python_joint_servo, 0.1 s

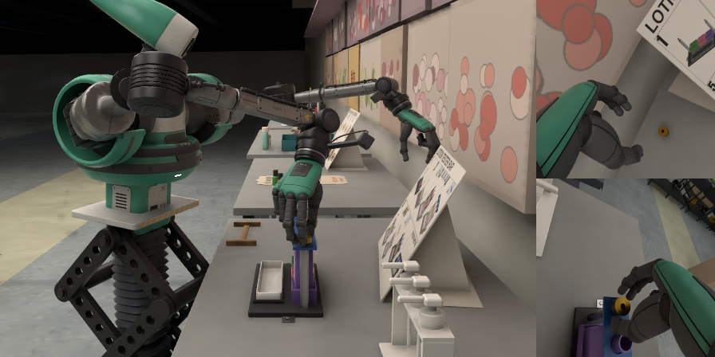R joints 114 31 -116 92 88 -106 149, 499 -204 1004, 0 0 -100, -7 -100 0, 32, tips 15 23 124, 24 70 125, 6 70 125, -10 40 63, -22 40 56. L joints 100 71 -87 76 95 -61 -8, 582 451 1064, 0 0 -100, -98 22 0, 52, tips 15 -13 124, 24 -80 125, 7 -81 125, -10 -40 66, -22 -39 60. Torso joints 284. Base. Camera 880 -1198 1297, -41 90 -17, 91 41 -1
right.servo_j([1.995, 0.533, -2.024, 1.614, 1.541, -1.855, 2.609])
right.gripper.move(0.032)
right.move_thumb(0.015, 0.023, 0.124)
right.move_index(0.024, 0.070, 0.125)
right.move_middle(0.006, 0.070, 0.125)
right.move_ring(-0.010, 0.040, 0.063)
right.move_little(-0.022, 0.040, 0.056)
left.servo_j([1.743, 1.241, -1.527, 1.331, 1.655, -1.062, -0.144])
left.gripper.move(0.052)
left.move_thumb(0.015, -0.013, 0.124)
left.move_index(0.024, -0.080, 0.125)
left.move_middle(0.007, -0.081, 0.125)
left.move_ring(-0.010, -0.040, 0.066)
left.move_little(-0.022, -0.039, 0.060)
torso.move(0.284)
base.move(0.000, 0.000, 0.000)

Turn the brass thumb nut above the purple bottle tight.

right.servo_j([1.995, 0.534, -2.023, 1.615, 1.541, -1.854, 2.609])
right.move_middle(0.006, 0.069, 0.125)
right.move_ring(-0.010, 0.040, 0.065)
right.move_little(-0.021, 0.039, 0.058)
left.gripper.move(0.053)
